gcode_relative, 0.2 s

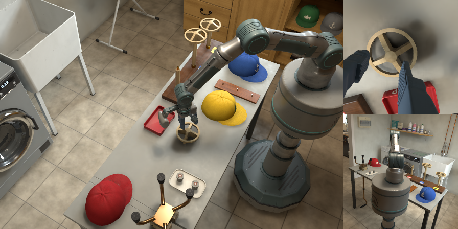R 386 541 90, -1 -2 -100, 37 93 -2, 56. Base. Camera -215 1267 1422, 42 -44 -80, -73 -68 0

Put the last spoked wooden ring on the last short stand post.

G91 G1 X-0.2 Y-0.2 Z-7.7
